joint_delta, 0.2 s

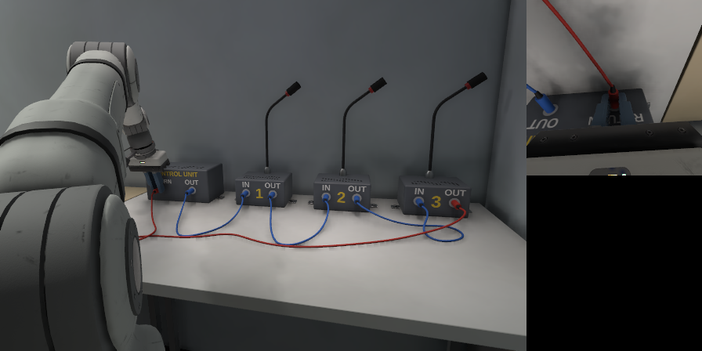R joints -19 61 48 -13 55 39, 825 213 47, 33 -9 -94, 24 97 -1, 14. Torso joints 393. Camera -120 -154 288, 98 4 -22, 3 -100 -3

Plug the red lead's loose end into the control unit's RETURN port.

R499495510495492505518
